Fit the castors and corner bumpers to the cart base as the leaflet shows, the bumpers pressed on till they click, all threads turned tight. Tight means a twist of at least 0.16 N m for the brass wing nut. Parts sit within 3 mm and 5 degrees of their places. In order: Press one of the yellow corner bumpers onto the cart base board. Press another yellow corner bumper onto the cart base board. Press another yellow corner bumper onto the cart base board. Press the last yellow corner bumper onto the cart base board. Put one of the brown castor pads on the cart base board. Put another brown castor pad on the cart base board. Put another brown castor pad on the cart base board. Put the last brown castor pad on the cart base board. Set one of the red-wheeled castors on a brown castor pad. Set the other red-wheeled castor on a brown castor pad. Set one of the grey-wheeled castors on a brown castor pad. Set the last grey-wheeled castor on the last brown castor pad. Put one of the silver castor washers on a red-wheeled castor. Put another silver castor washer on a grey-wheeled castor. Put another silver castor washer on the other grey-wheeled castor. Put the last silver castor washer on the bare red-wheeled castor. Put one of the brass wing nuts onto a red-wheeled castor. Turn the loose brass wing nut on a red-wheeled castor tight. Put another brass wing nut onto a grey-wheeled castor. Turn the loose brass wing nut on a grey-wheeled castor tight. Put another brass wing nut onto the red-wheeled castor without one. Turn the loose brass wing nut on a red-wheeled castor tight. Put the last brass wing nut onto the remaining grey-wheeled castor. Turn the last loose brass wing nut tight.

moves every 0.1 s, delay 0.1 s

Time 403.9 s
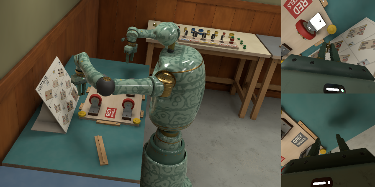C531 R504733757500600500549501587052e567690794 L439735632500600499426500433015e477683568

L525510563500477500500
L524509563501477500500
L524510561501477500500
L524510561500477500500
L524510562500477500500
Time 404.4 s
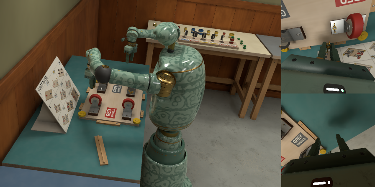C531 R504733757500600500549501587052e567690794 L450741665500600499460499408015e472680594

L523512560501478500500
L521515555501480501500
L515520539501486501500
L509522522501492500500
L504519508501496500500
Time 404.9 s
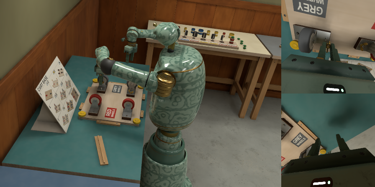C531 R505733757500600499549501587052e567690794 L460749692500600499492499400015e476682622

L501512502
L500506500
hold
hold
L500499499
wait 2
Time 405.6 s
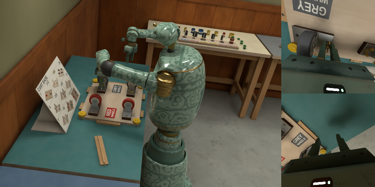C531 R504733757500600499549501587052e567690794 L460754693500600500495500400015e476686624

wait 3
L501500500
hold
L501502500
L501504499
L500505499
L498505499
L499504500
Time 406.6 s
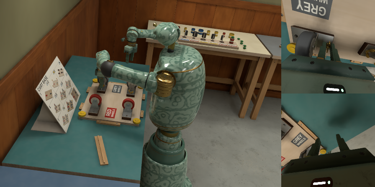C531 R504733757500600499549501587052e567690794 L460755693500600500495500400015e476686624

L500503500
hold
hold
hold
L501503500
L501506500500504500500
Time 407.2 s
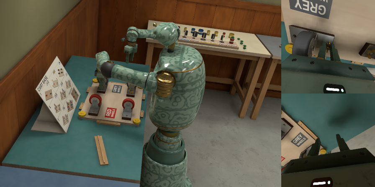C531 R504733757500600499549501587052e567690794 L460757693500600500494500400015e476688624

L501505500500522500500
L501503500501541500500
L501502501501551500500
L501502501501553500500
L501502501501553500500
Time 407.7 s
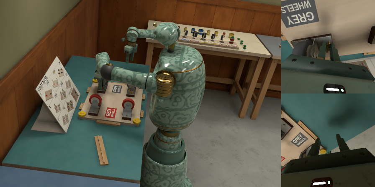C531 R504733757500600499549501587052e567690794 L460758693500600500440500420015e476693624

L501502501501554500500
L501502501501554500500
L502502501501551500500
L501502501501533499500
L501502501501513499500
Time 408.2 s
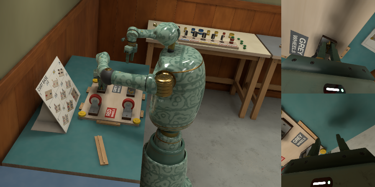C531 R505733757500600499549501587052e567690794 L460758693499600499400499493015e476698623

hold
hold
L501502501500500500530
hold
hold
